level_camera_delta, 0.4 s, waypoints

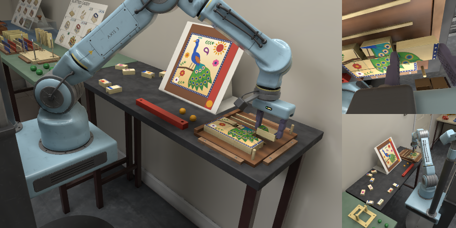R 270 380 712, 0 100 0, 68 0 -73, 55. Base. Camera 443, 2 45 90, 100 -4 0

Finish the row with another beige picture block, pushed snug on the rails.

R501507499500500500490
